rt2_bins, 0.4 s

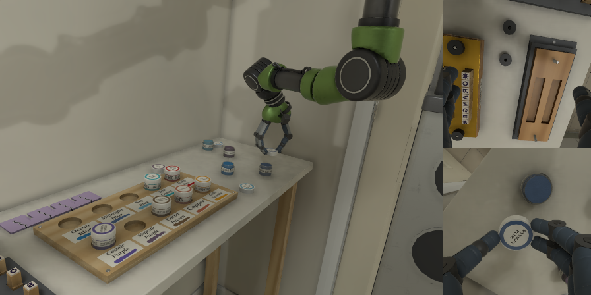R 317 -398 68, 2 1 -100, 65 76 2, 34, tips 0 -28 145, 12 24 146, -12 23 147. L 409 640 119, -7 -8 -99, -100 -5 7, 126, tips 0 75 145, 12 -74 147, -12 -74 147. Base. Camera -63 523 378, 49 -81 -31, -84 -54 8

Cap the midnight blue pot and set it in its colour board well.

0 119 163 137 128 128 128 216 128 128 128 128 128 128 128 128 128 128 128 128 128 128 128 0 128 128 128 128 128 128 128 128 128 128 128 128
